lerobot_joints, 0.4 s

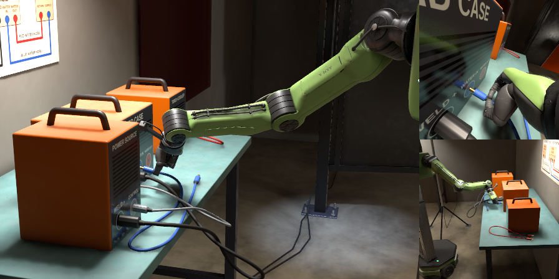R joints 18 47 62 -88 120, 411 -669 38, 22 -26 -94, -67 -74 5, 0, tips 17 35 107, 19 53 109, 6 45 63, -10 43 56. Torso joints 774. Base. Camera 1166 771 588, -52 -81 -27, -84 54 1
{"j1.pos": 17.6, "j2.pos": 46.5, "j3.pos": 62.1, "j4.pos": -87.6, "j5.pos": 120.0, "grip.pos": 0, "thumb_x.pos": 17.4, "thumb_y.pos": 35.0, "thumb_z.pos": 107.0, "index_x.pos": 18.8, "index_y.pos": 53.4, "index_z.pos": 108.7, "middle_x.pos": 6.4, "middle_y.pos": 45.2, "middle_z.pos": 62.5, "ring_x.pos": -9.9, "ring_y.pos": 42.9, "ring_z.pos": 55.7, "t1.pos": 774.5, "forward.pos": 0.0, "left.pos": 0.0, "turn_left.pos": 0.0}

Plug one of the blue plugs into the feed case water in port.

{"j1.pos": 18.9, "j2.pos": 46.9, "j3.pos": 61.8, "j4.pos": -88.2, "j5.pos": 119.2, "grip.pos": 0, "thumb_x.pos": 19.4, "thumb_y.pos": 49.0, "thumb_z.pos": 98.9, "index_x.pos": 21.7, "index_y.pos": 41.3, "index_z.pos": 100.2, "middle_x.pos": 6.4, "middle_y.pos": 44.4, "middle_z.pos": 63.1, "ring_x.pos": -9.9, "ring_y.pos": 43.0, "ring_z.pos": 55.6, "t1.pos": 774.6, "forward.pos": 0.1, "left.pos": 0.0, "turn_left.pos": 0.0}
